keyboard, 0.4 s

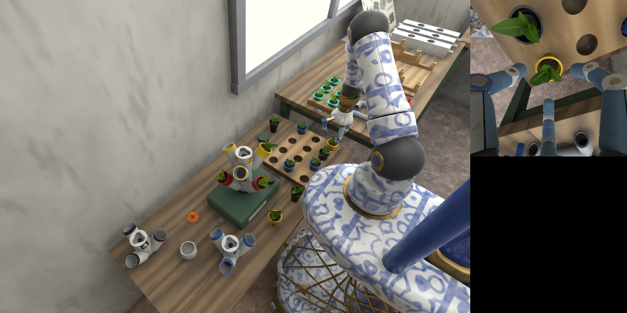R 422 861 836, 0 100 0, 12 0 99, 66, tips 0 -41 147, 35 20 147, -35 20 147. Base. Camera 980, -2 77 64, 100 3 0

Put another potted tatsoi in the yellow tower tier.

> d1 f41 w1 x9 thumb 0 5 -1 index -4 -3 -1 middle 6 -3 -1
